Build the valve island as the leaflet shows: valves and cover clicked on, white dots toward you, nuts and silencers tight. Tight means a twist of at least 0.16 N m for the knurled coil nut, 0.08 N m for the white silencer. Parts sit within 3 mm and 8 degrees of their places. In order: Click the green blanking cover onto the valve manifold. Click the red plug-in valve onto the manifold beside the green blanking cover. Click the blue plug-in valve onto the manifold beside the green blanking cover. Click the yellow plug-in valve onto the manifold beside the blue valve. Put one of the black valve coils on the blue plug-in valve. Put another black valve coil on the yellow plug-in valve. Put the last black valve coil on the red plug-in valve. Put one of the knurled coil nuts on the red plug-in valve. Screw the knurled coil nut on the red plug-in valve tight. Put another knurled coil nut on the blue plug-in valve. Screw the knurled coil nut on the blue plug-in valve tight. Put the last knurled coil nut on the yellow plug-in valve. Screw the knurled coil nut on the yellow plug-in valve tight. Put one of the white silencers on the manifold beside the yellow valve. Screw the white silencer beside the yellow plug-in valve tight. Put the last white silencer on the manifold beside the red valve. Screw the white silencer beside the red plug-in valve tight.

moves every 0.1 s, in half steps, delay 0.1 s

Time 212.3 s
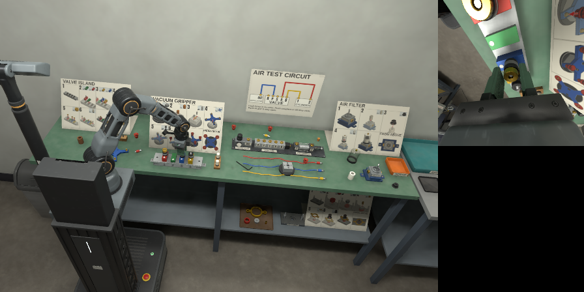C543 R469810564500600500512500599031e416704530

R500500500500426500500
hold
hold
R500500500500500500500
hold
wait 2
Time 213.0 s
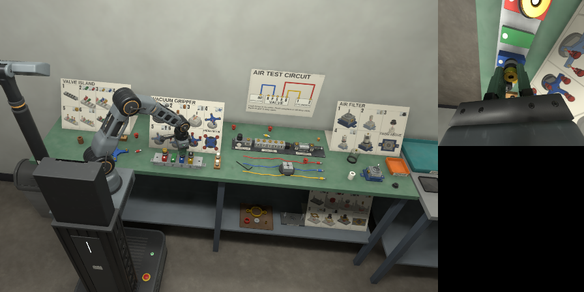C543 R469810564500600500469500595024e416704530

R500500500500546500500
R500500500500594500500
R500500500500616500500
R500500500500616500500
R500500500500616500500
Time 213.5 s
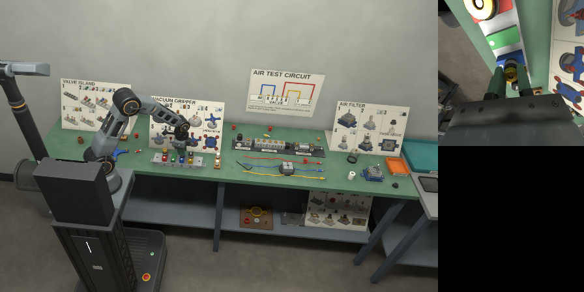C543 R469810564500600500541500591024e416704530

R500500500500616500500
R500500500500616500500
R500500500500616500500
R500500500500616500500
R500500500500616500500
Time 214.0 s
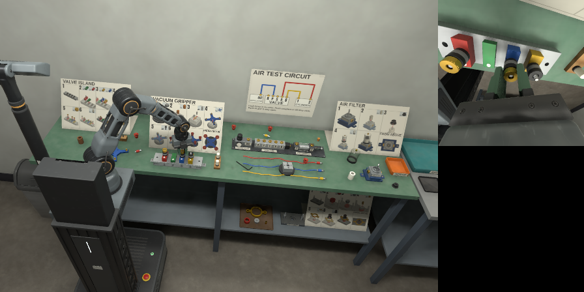C543 R469810564500600500600500510024e416704530

R500500500500616500500
R500500500500616500500
R500500500500616500500
R500500500500616500500
R500500500500616500500
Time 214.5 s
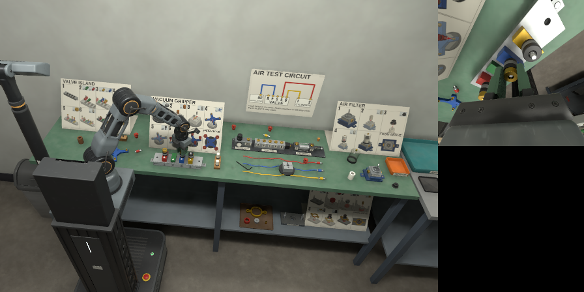C543 R469810564500600500558500418024e416704531

R500500500500616500500
R500500500500616500500
R500500500500616500500
R500500500500616500500
R500500500500616500500
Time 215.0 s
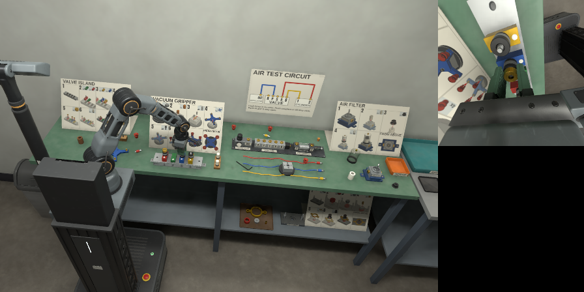C543 R469810564500600500458500409024e416704531

R500500500500616500500
R500500500500608500500
R500500500500570500500
R500500500500530500500
hold
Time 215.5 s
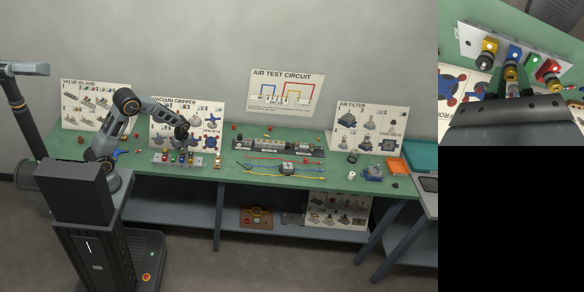C543 R469810565500600500409499459024e416704531

hold
R500500500500502500514
R500500500500500500509
hold
hold
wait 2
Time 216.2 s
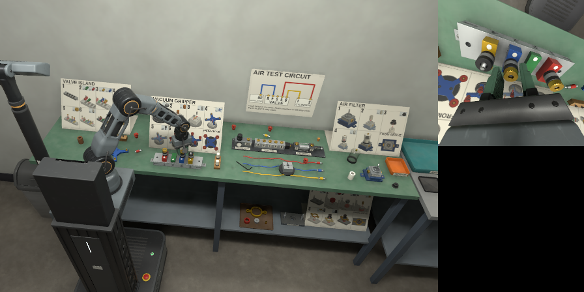C543 R469810565500600500408499460033e416704531

R500496500
R500476500500496500500
R500452500499488499510
R500422500499470499500
R497402503499450499500
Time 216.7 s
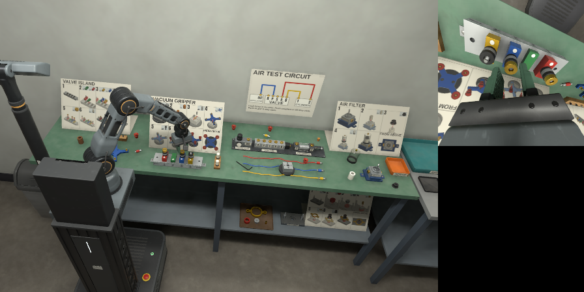C543 R469804564500600499411500454033e414702529

R487394510499442499500
R474398519497440500500
R454416536497440500500
R437438553499440499500
R423466564499440499500
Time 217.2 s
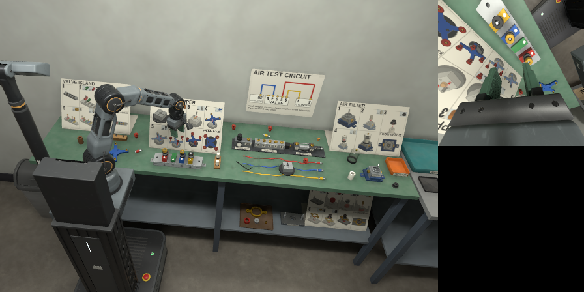C543 R460778572503600499451500413043e399695523

R416486568500440500500
R413498571500440500500
R411500572500442500500
R411502572500442500500
R414502572500440500500
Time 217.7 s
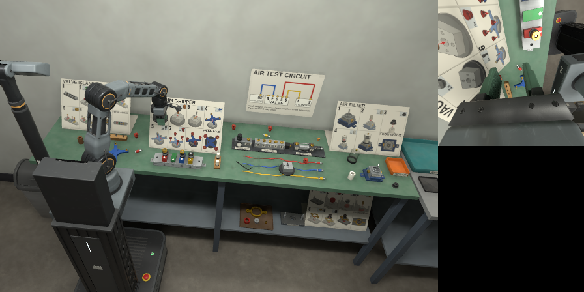C543 R438775590504600500503499400043e392694525

R414502572501440499500
R415502574501442499500
R417502578501442499500
R420502581500440500500
R424502585500440500500
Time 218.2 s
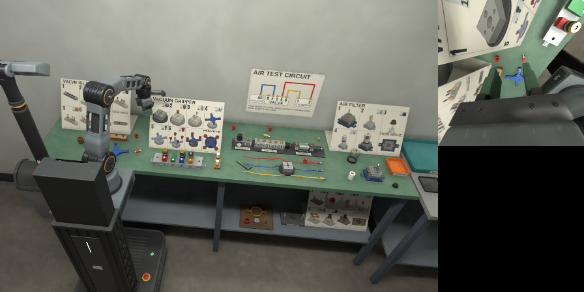C543 R416775609505600502554499416043e388696533

R431502589503442500500
R443504597503456500500
R459504601503470500500
R488504606
R518506605500496500500
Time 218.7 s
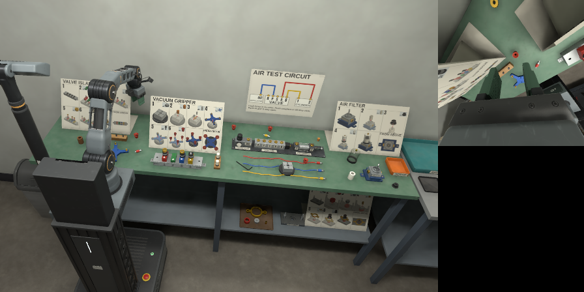C543 R404775634505600505580499440043e387705551

R542518598
R552536588
R548564570
R537590550
R522606529
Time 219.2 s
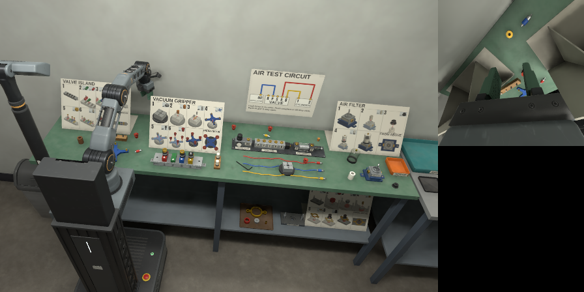C543 R414787654504600504580499440043e394726571

R511612514
R504616504
R503612500
R501596499
R500574500
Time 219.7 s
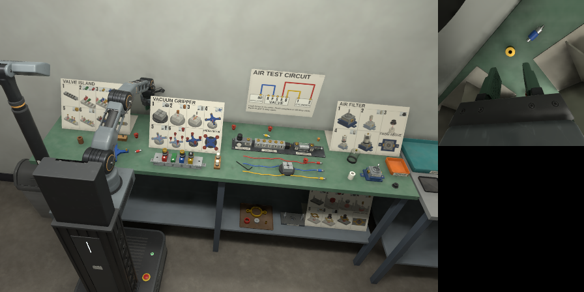C543 R416815656504600505580499440043e395736576

R500550500
R500528500
R501512499
hold
R500500500
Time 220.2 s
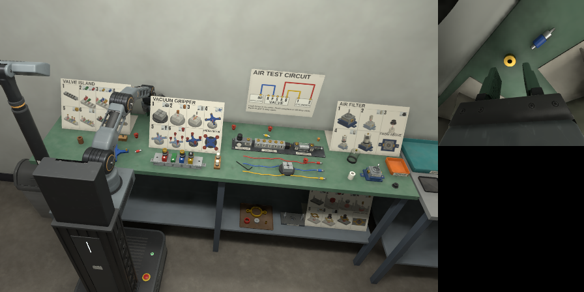C543 R416822656505600505580499439043e396739578

hold
hold
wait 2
R500510500
R499522499
R497528500
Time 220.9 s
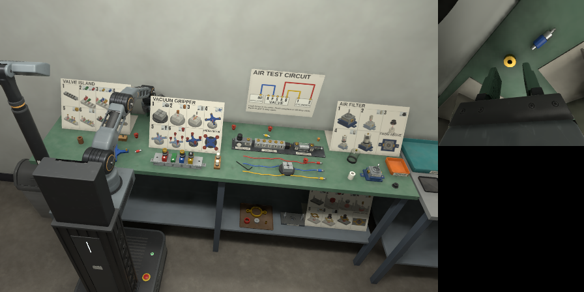C543 R416824656504600505580499439043e396740578

R499524501
R500522500
R500522500
R500516500
R500512500
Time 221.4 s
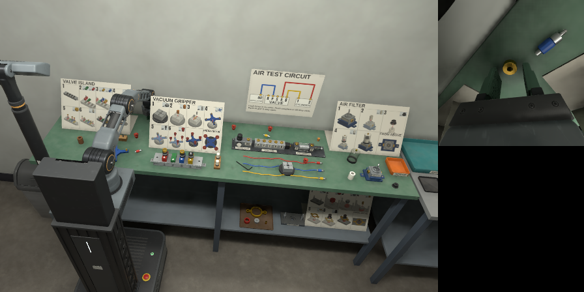C543 R415830656505600505580499439043e396744579

hold
hold
hold
R500500500500500500473
hold
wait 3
